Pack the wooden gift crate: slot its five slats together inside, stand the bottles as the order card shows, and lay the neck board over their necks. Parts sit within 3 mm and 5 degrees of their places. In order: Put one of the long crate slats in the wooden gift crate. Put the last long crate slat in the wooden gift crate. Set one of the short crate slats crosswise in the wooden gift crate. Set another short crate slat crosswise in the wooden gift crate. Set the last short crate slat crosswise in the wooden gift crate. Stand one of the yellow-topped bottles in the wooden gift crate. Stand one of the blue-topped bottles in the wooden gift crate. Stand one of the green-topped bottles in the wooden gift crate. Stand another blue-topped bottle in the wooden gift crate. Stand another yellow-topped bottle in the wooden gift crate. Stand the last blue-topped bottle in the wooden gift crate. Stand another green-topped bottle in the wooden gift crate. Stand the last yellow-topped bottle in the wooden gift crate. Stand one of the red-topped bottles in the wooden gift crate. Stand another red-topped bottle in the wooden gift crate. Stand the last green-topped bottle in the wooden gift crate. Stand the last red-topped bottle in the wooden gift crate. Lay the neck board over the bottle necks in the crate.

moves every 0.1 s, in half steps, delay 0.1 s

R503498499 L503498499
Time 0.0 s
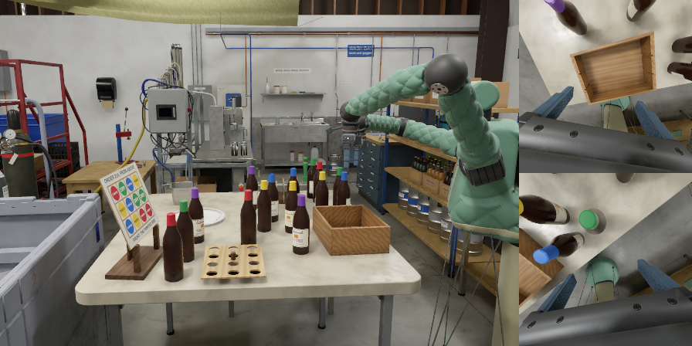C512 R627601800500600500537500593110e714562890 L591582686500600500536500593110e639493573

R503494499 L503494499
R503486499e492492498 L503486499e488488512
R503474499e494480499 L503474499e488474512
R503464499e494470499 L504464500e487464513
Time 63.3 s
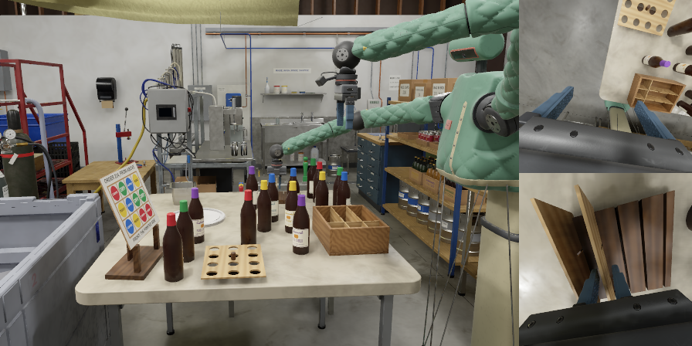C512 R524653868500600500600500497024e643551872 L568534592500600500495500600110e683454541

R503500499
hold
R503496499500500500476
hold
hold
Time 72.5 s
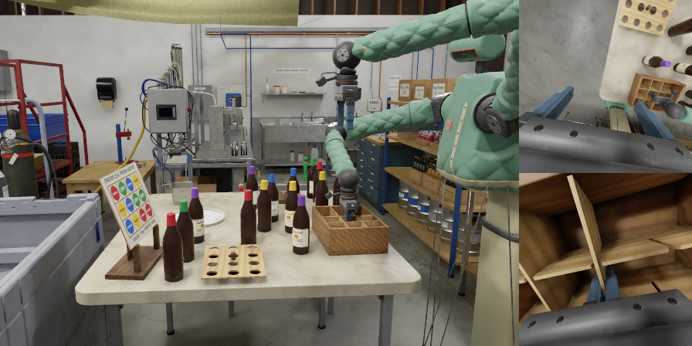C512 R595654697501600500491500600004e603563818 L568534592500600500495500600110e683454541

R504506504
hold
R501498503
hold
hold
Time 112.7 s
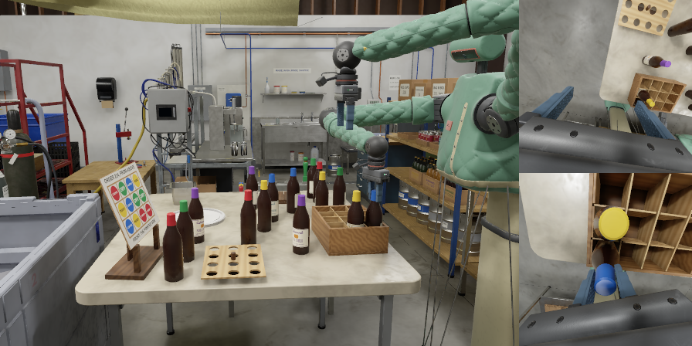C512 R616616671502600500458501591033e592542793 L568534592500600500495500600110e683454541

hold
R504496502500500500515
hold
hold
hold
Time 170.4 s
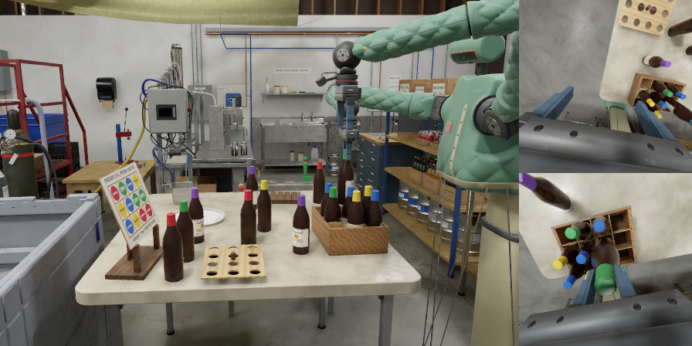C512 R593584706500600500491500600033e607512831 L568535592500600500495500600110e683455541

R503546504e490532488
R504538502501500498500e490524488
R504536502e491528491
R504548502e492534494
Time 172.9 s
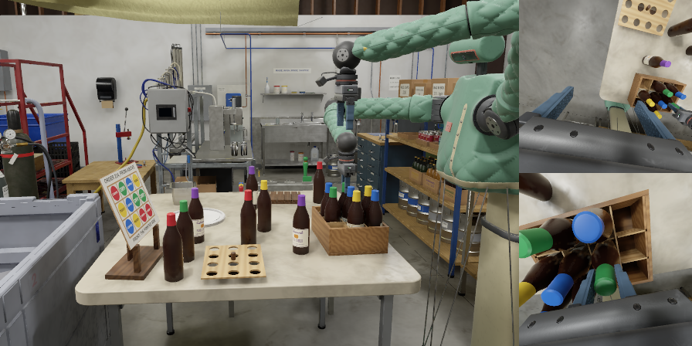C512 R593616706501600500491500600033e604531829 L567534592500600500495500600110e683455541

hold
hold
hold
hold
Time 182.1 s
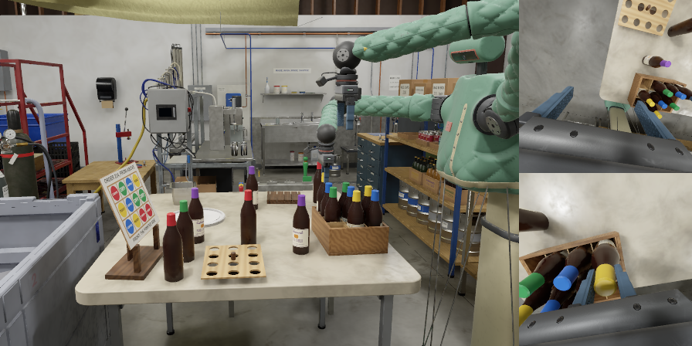C512 R573612723499600500491500600033e611528841 L568535592500600500495500600110e683455541

R504522502
R505514503
R504502502
hold
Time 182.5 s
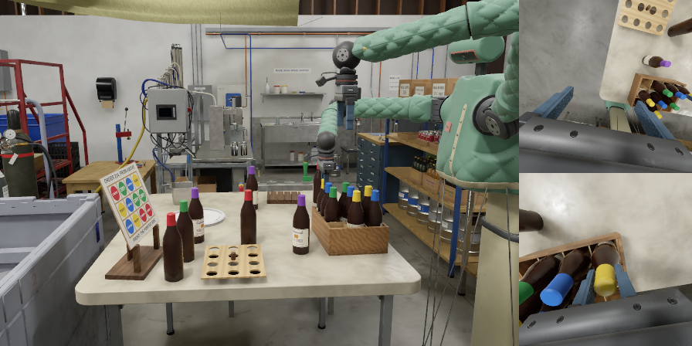C512 R573616723499600500491500600033e611530841 L568534592500600500495500600110e683455541

hold
R501500503499500497500
hold
hold
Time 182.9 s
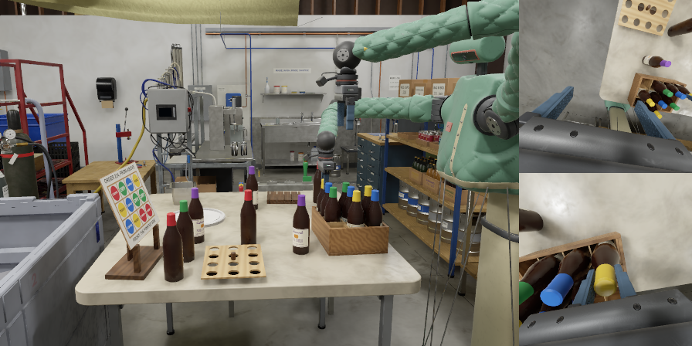C512 R573616723500600500491500600033e611530841 L568535592500600500495500600110e683455541

R503492504
hold
hold
hold
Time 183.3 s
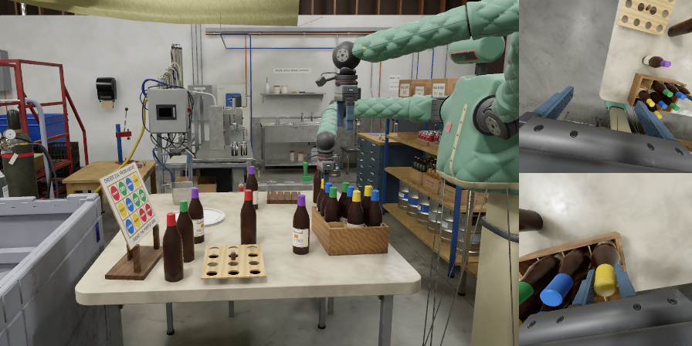C512 R573616723500600500491500600033e611530841 L567535592500600500495500600110e683455541

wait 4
R504492502500500500515
R504496502
hold
hold
hold
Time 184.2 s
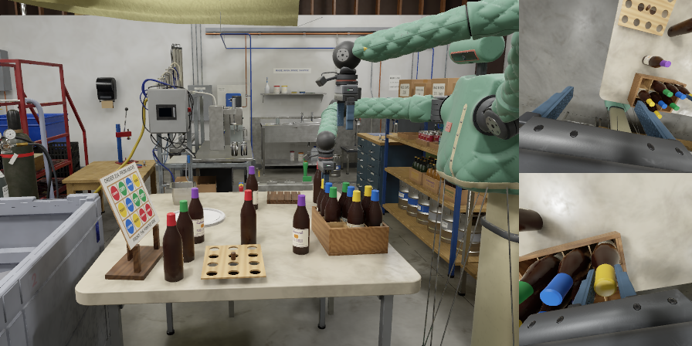C512 R573616723500600500491500600033e611530841 L568534592500600500495500600110e683455541

hold
hold
R501488503
R502472501
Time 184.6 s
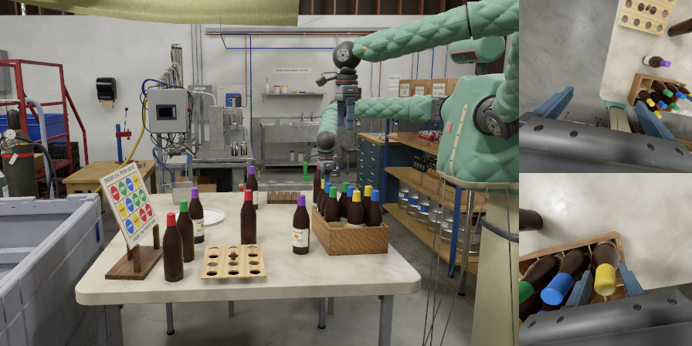C512 R573615723500600500491500600048e611530841 L568535592500600500495500600110e683455541

R502442501
R502408501500500500507
R493400496
R476416490e488460479
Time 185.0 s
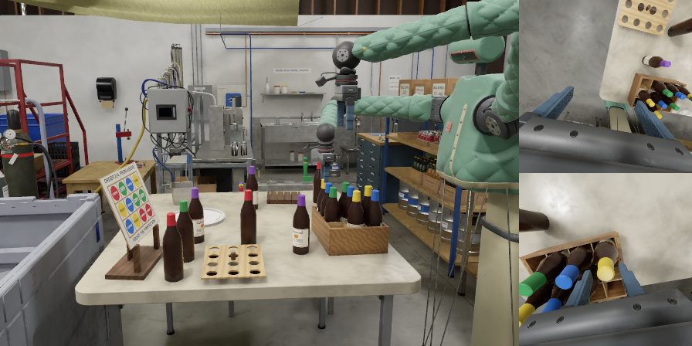C512 R572599723500600500491500600055e612523842 L568534592500600500495500600110e683455541

R444448477
R412480461
R393500451
R384506449
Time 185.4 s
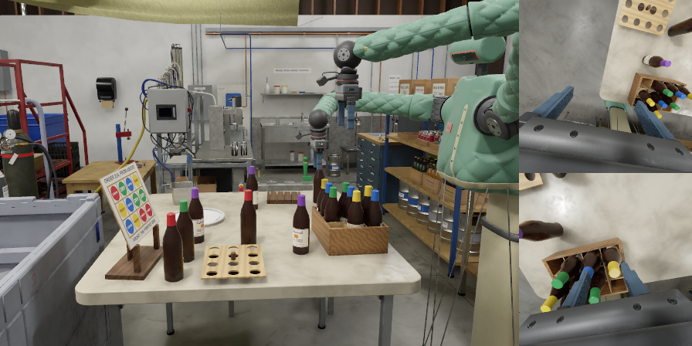C512 R558592716500600500491500600055e605520830 L568534592500600500495500600110e683456541

R384508451e451514402
R384512451
R386514450
R386518450
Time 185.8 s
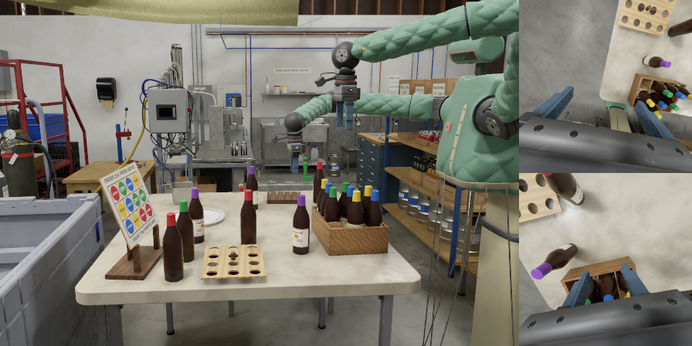C512 R531595704501600500491500600055e596523810 L567535592500600500495500600110e683455541

R383518448
R381520448
R384518449
R392514453
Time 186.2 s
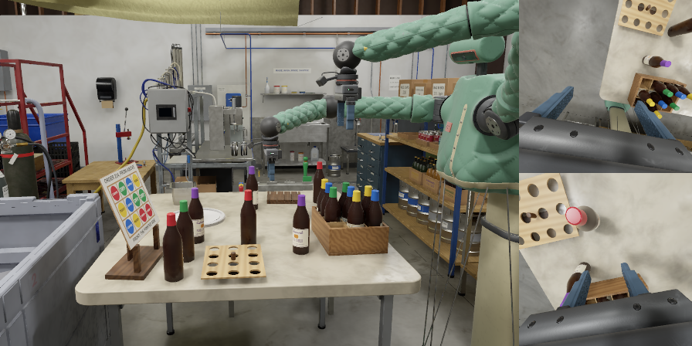C512 R502600691501600500491500600055e589529783 L567535592500600500495500600110e683455541

R413508464
R443502476
R472500493
hold
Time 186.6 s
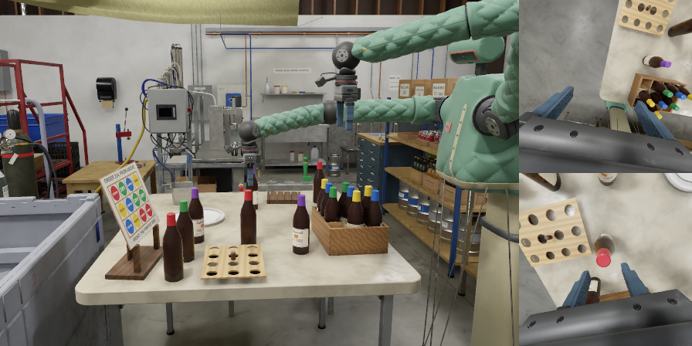C512 R488601684501600500491500600055e588532764 L567535591500600500495500600110e684455541

hold
hold
R502504501
R500524500
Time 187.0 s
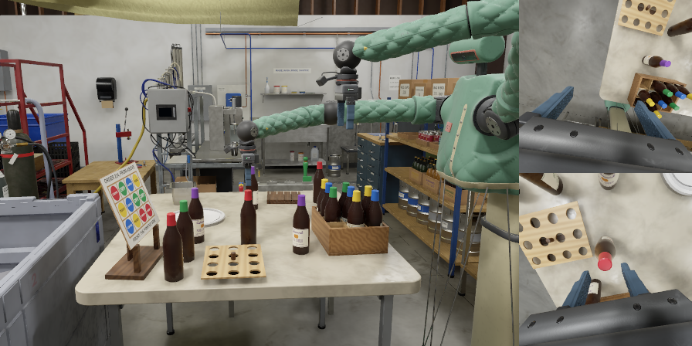C512 R488601685500600500491500600055e588532764 L568534592500600500495500600110e683455541

R502546501
R504556504
R505556507
R505544507
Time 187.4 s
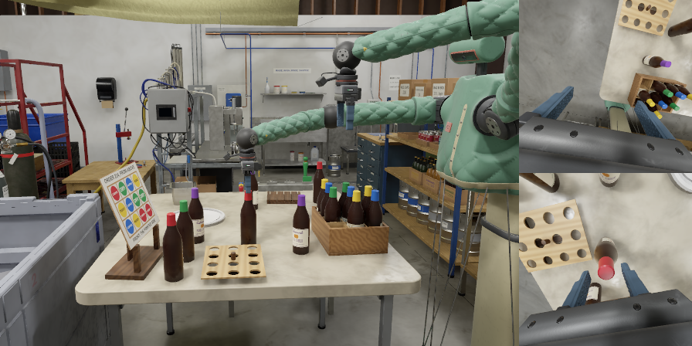C512 R487612684500600500491500600055e588539763 L567535591500600500495500600110e683455541

R504532504
R505516503
hold
hold
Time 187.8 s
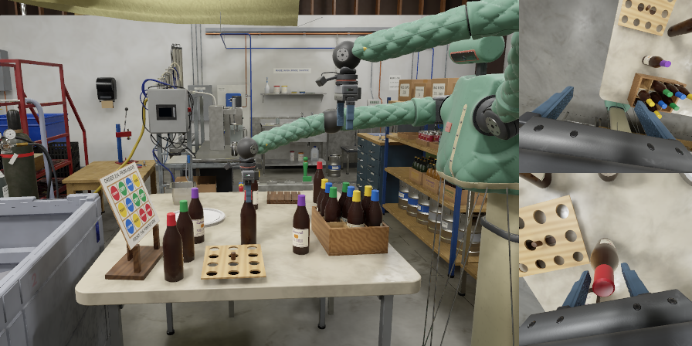C512 R487619685500600500491500600055e588541762 L568534592500600500495500600110e684455541

R504496502502500501460
R504496502502500501460
R503496504500500500460
R503498504
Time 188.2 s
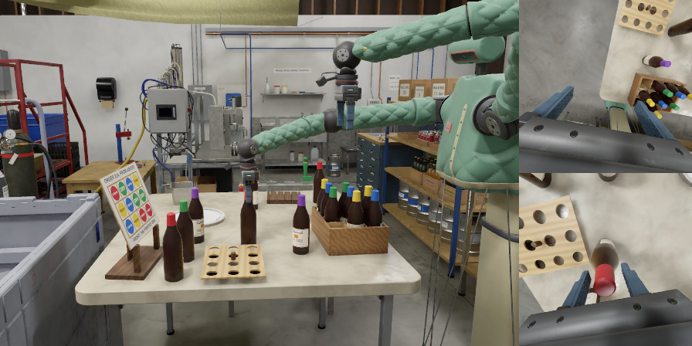C512 R487619685500600500491500600033e588541762 L568535591500600500495500600110e683455541

R503498504500500500467
hold
hold
hold
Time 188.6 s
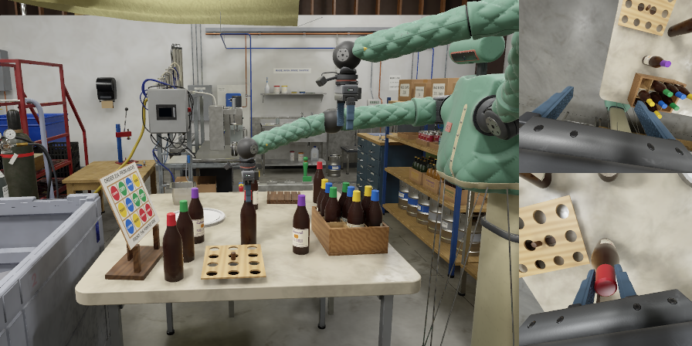C512 R487619685500600501491499600033e588541761 L568535592500600500495500600110e683455541

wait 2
R504478504
R504454504
R509414504
R519378503
